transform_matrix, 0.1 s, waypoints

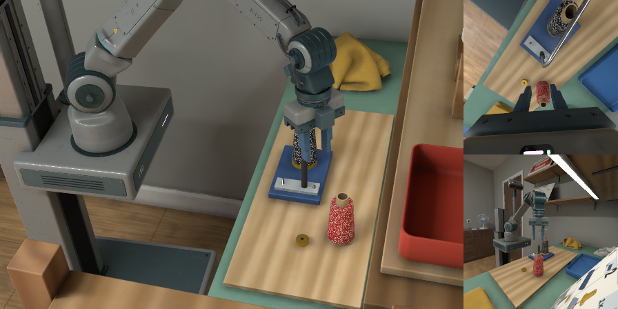R 605 -161 1037, 5 -6 -100, 73 68 0, 38. Camera 732 -1211 1945, -21 73 -65, 97 22 -7
matrix: -0.677 0.734 0.052 0.605 0.731 0.679 -0.062 -0.161 -0.081 -0.004 -0.997 1.037; gripper: 0.038

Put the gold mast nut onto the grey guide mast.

matrix: -0.865 0.489 0.113 0.610 0.485 0.872 -0.064 -0.187 -0.129 -0.001 -0.992 1.009
